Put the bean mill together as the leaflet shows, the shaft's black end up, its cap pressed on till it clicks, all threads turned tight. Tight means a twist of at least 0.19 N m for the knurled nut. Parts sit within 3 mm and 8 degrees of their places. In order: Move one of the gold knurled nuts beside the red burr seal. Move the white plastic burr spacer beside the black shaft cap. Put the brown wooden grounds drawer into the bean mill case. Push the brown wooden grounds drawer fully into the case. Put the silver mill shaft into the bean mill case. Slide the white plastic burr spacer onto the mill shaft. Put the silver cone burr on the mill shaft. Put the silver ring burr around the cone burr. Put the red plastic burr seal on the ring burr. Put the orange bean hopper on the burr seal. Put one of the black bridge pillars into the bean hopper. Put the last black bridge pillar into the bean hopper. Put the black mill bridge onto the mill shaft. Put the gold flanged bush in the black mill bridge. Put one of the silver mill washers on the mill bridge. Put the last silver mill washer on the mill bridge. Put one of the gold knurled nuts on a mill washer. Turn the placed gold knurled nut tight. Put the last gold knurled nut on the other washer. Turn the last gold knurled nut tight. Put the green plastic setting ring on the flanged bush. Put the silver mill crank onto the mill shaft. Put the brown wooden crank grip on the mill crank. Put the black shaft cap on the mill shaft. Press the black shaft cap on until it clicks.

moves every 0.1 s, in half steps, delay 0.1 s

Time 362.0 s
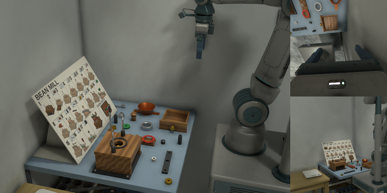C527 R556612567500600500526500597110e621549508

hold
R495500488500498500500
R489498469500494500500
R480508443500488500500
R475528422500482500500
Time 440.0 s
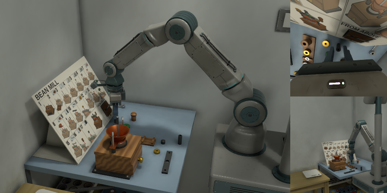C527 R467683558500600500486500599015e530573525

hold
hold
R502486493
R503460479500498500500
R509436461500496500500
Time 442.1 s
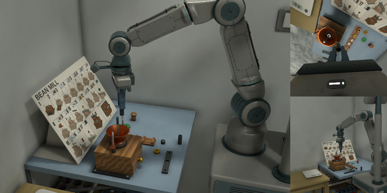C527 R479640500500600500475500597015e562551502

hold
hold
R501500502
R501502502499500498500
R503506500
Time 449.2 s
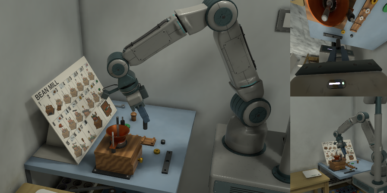C527 R497646492541591506485501599015e551556497

R422458446500492500500
R423464448500492500500
R430474452500492500500
R447492464500492500500
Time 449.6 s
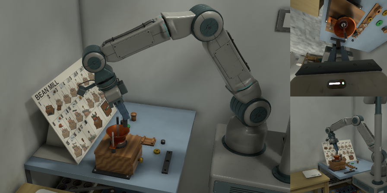C527 R480637480540591508479501598015e539564491

R465508478500492500500
R485510492
R496504498
hold
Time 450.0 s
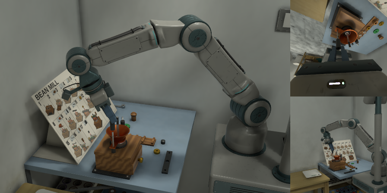C527 R473638476540591510474501597015e534568489

hold
hold
R500502500
R502504499501498502500
R502506499
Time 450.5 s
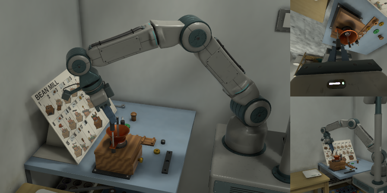C527 R473639476539591511474500596015e535568489

R502506499500500500500
R500508500
R500510500
R500510500
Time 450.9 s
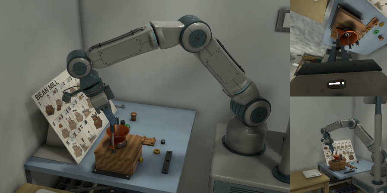C527 R474640476540591510474500597015e534568489

R500508500
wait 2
R500500500
hold
R500502500
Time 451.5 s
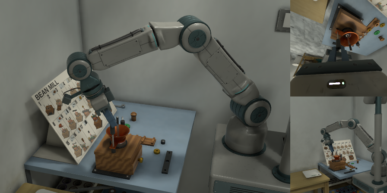C527 R473642476540591510474500597015e534569489

R500518500
R500536500
R500546500
R500544500
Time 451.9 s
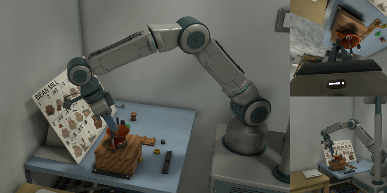C527 R473648476540591511474500597015e533570489

R498538501
R498528501
R501514502
R500504500
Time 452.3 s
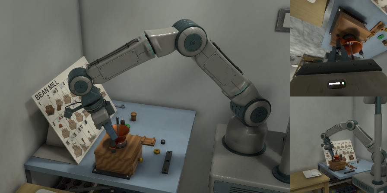C527 R474654476540591510474500597015e531571488

R500500500
hold
R500500500500500500510
R500500500500500500509
hold
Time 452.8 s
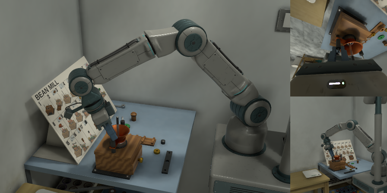C527 R473654476540591510474500597025e531571488

hold
R501496502500498500500
R508476503500484503500
R518458506498470504500
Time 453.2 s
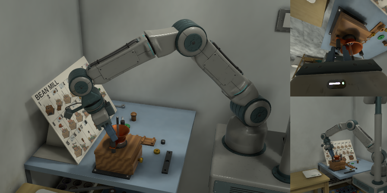C527 R474654476539591511472500596024e533570488

R536460508498464507500
R550476509495462507500
R564494510495460507500
R571508512495460507506
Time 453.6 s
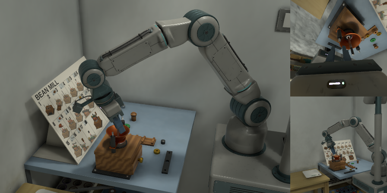C527 R482647478530594518447501585024e546560491

R577524513497460505500
R581536512495460504504
R583550513494460505500
R580560513494460505503
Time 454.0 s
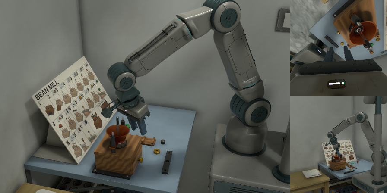C527 R499653480520595523424500565033e560552494

R574572510494460502500
R566584509494460502500
R553592507493462504500
R542594506493464501500
